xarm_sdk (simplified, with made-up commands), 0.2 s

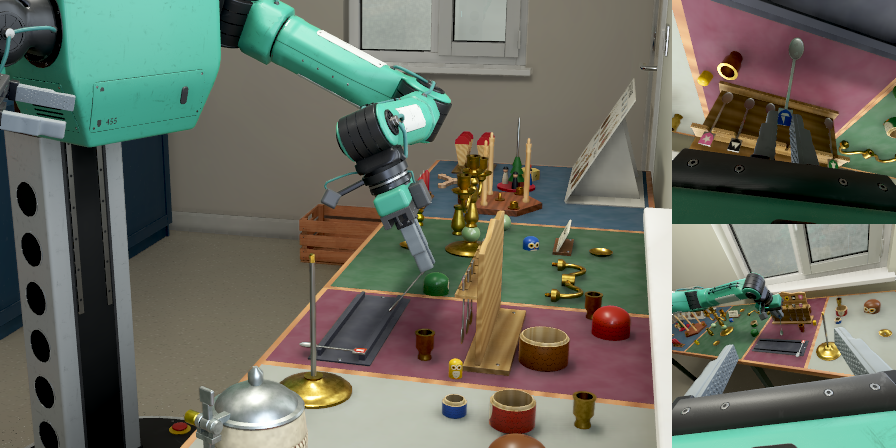R 369 -326 364, 62 76 -23, 75 -65 -12, 110. L 636 102 119, 38 18 -90, -50 87 -4, 15. Camera 1446 -1033 566, -63 73 -27, 76 65 -1
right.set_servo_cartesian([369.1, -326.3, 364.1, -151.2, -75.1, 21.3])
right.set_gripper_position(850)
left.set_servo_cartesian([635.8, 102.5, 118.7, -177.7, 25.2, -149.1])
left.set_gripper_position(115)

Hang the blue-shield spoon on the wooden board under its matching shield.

right.set_servo_cartesian([369.2, -326.6, 364.0, -151.4, -75.1, 21.4])
left.set_servo_cartesian([641.6, 114.4, 123.6, -178.1, 34.5, -150.3])
left.set_gripper_position(69)
